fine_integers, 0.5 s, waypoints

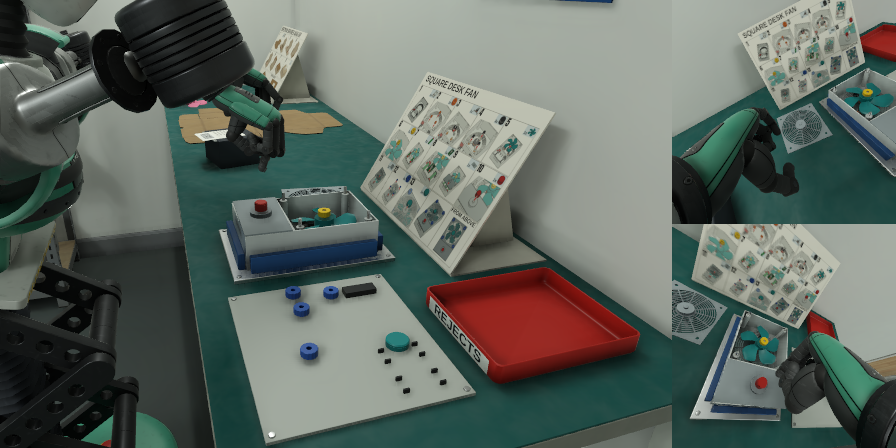R 432 -30 159, 2 2 -100, 96 -29 1, 0, tips 21 44 80, 17 48 124, 6 43 75, -10 40 66, -22 39 60. L 466 245 168, -4 -30 -95, -100 10 1, 30, tips 16 -16 107, 16 -78 108, 6 -43 74, -10 -40 66, -22 -39 59. Base. Camera 288 -856 433, 29 86 -42, 95 -31 2
43181,-3000,15853,-25213,-18674,-408,0,2103,4430,8011,1741,4750,12445,578,4341,7480,-969,3990,6636,-2246,3898,5987,46577,24461,16780,19478,-21473,2890,3046,1586,-1551,10721,1583,-7848,10753,614,-4346,7434,-991,-4019,6579,-2153,-3938,5944,0,0,0

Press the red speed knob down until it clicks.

42921,-3008,13300,-25212,-18671,-408,0,2144,4423,8094,1744,4726,12454,576,4341,7471,-966,3990,6626,-2236,3874,6010,46569,24458,16760,19480,-21474,2888,3095,1584,-1548,10714,1560,-7893,10818,615,-4338,7434,-993,-4022,6519,-2093,-3946,5889,-20,9,5
